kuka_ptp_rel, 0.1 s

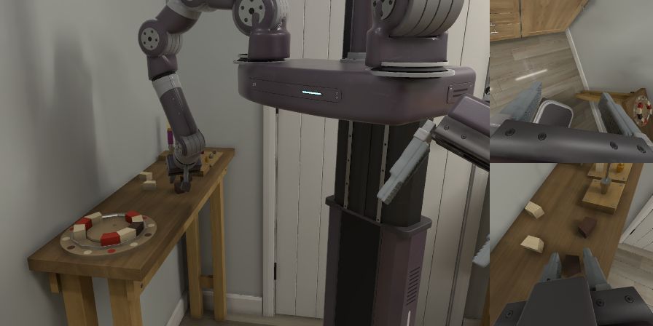R joints 59 70 49 83 35 -65 17, 127 -522 49, -17 -72 -67, -97 23 0, 39. L joints 69 10 47 116 81 36 50, 270 374 283, 55 -21 -81, 20 -91 37, 94. Torso joints 943. Base. Camera 637 569 463, -55 -78 -30, -82 57 -1

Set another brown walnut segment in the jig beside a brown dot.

R: PTP_REL {A1 0.25, A2 1.32, A3 -0.29, A4 -1.26, A5 -0.19, A6 0.08, A7 -0.12}
R: GRIP(32.3)
